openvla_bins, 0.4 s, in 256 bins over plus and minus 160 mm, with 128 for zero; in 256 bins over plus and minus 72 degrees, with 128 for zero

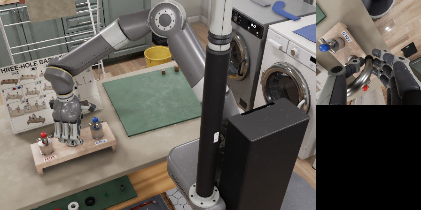R -313 114 1301, 3 80 60, -20 59 -78, 23, tips 0 -23 176, 30 18 177, 0 24 179, -30 18 177. Base. Camera 1054, -2 -79 -61

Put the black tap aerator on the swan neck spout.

128 130 130 128 120 122 13 128 130 127 128 127 128 128 127 128 128 127 128 128 128 128
